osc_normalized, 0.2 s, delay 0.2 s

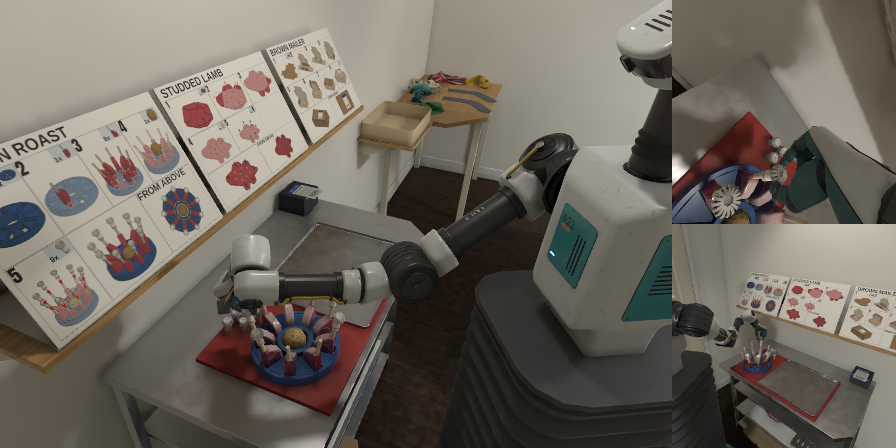R 609 -251 160, -33 -18 -93, 84 -50 -20, 13, tips 15 26 124, 15 63 126, 7 45 63, -10 42 56, -22 42 51. Base. Camera 507 515 884, -11 -83 -54, -99 11 3

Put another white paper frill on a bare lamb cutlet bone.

[0.000, 0.000, 0.000, 0.000, 0.000, 0.000, 0.65, 0.004, -0.041, 0.008, 0.000, 0.039, 0.006, 0.000, 0.000, 0.000, 0.000, 0.000, 0.000, 0.000, 0.000, 0.000, 0.000, 0.000, 0.000]
